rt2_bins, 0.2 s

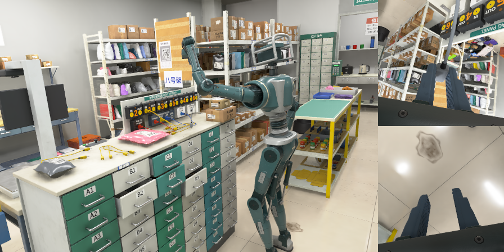R 93 -378 584, -1 -1 -100, 44 90 -1, 34. L 466 293 1478, 45 -66 -60, 82 57 0, 16. Base. Camera -747 1786 1515, 63 -74 -24, -77 -64 -6

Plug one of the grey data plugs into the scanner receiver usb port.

0 128 128 128 128 128 128 177 148 100 103 139 134 128 254 128 128 128
